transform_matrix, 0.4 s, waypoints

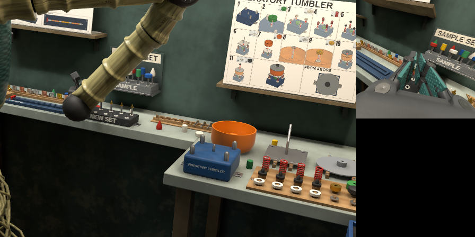R 455 81 108, 40 92 0, 92 -40 -1, 9. Camera -31 -1448 520, 47 83 -30, 88 -47 8
matrix: 0.007 0.918 0.397 0.455 0.001 -0.397 0.918 0.081 1.000 -0.006 -0.004 0.108; gripper: 0.009

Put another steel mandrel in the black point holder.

matrix: 0.007 0.918 0.397 0.455 0.002 -0.397 0.918 0.081 1.000 -0.006 -0.004 0.098; gripper: 0.000
